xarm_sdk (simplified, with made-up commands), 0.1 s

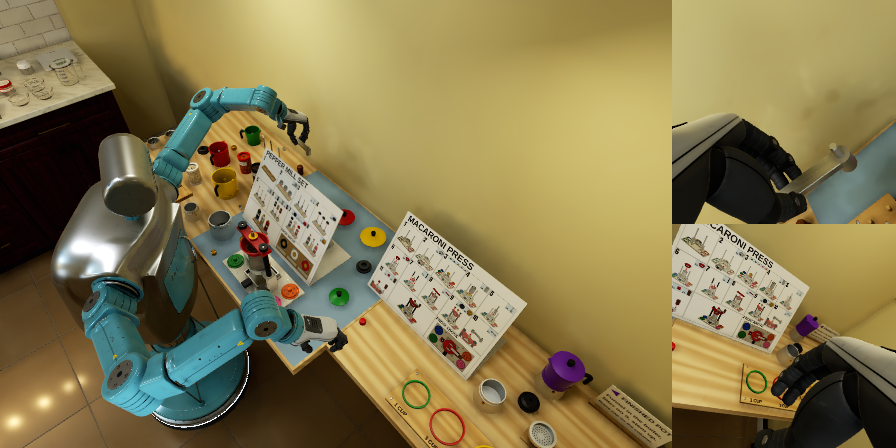R 598 -350 324, 0 -1 -100, 99 17 0, 36, tips 15 21 125, 24 72 126, 7 73 125. L 504 429 298, 1 0 -100, -75 -66 -1, 11, tips 15 -34 124, 24 -59 126, 7 -60 125. Base. Camera 634 -768 1199, 0 67 -75, 100 0 0
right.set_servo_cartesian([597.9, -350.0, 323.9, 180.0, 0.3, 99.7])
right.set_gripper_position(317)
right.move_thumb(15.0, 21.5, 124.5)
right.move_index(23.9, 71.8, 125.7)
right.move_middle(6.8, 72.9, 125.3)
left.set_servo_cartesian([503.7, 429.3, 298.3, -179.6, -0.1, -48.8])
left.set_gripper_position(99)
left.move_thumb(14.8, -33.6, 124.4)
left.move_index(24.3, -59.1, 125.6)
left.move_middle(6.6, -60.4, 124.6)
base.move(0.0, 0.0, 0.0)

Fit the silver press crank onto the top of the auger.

right.set_servo_cartesian([597.8, -350.1, 324.0, 180.0, 0.3, 99.7])
right.set_gripper_position(320)
right.move_thumb(15.1, 21.9, 124.5)
right.move_index(23.9, 71.3, 125.7)
left.set_servo_cartesian([490.5, 377.3, 315.3, -179.9, -0.1, -48.8])
left.set_gripper_position(0)
left.move_thumb(16.8, -46.9, 120.2)
left.move_index(22.2, -51.6, 123.7)
left.move_middle(6.2, -54.9, 122.2)
